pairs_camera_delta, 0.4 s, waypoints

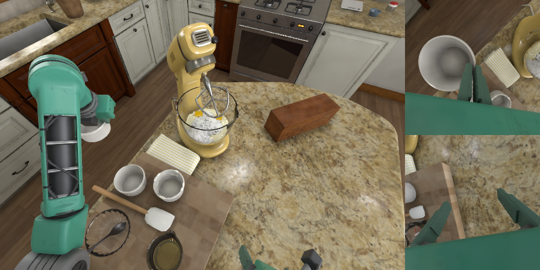R 150 309 457, 3 20 98, 90 43 -11, 104. L -302 -44 594, -11 24 97, 99 -2 12, 6. Base. Camera 1637, 0 -58 -82

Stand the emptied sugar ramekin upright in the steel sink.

R: position x=+0 y=+0 z=+0 | L: position x=+0 y=-1 z=-1 rotation rx=+0.0 ry=-0.1 rz=+0.1 grip=-6 | base forward=+29 left=+98 turn_left=+0.9
